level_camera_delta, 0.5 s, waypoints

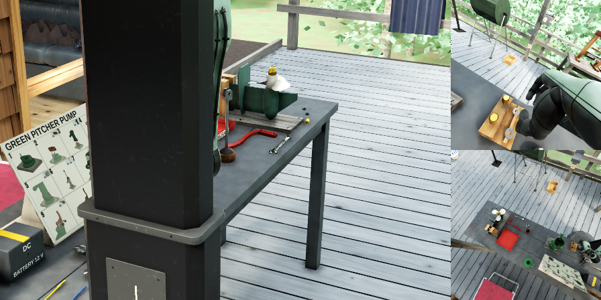R -150 922 1683, 9 97 23, 94 0 -33, 15, tips 23 32 129, 23 80 131, 8 52 90, -13 48 80. Base. Camera 1761, 0 38 92, 100 -1 0

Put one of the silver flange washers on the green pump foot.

R508555509500500500501t500500500i500500499m501500500r500499500 B500500500
